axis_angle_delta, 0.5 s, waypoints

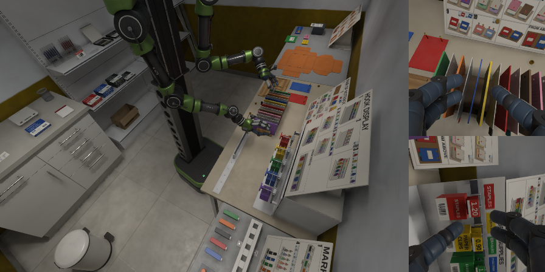R 563 85 160, 98 21 2, -2 0 100, 33, tips 0 -25 146, 12 24 147, -12 24 147. L 430 400 215, 61 22 -77, 34 -94 0, 36, tips 0 27 145, 12 -26 147, -12 -26 147. Base. Camera 825 -608 996, -49 41 -77, 74 66 -12

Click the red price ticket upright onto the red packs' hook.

right position: -8.7 -1.9 1.2; rotation: 0.27 -0.96 -0.08 0.3; gripper: 3.3; thumb: 0.0 -0.1 0.0; index: 0.0 0.1 0.0; middle: 0.0 0.1 0.0
left position: 0.0 0.0 0.0; rotation: 0.25 0.96 0.15 0.1; gripper: 3.6; thumb: 0.0 0.0 0.0; index: 0.0 0.0 0.0; middle: 0.0 0.0 0.0
base: 0.0 0.0 0.0
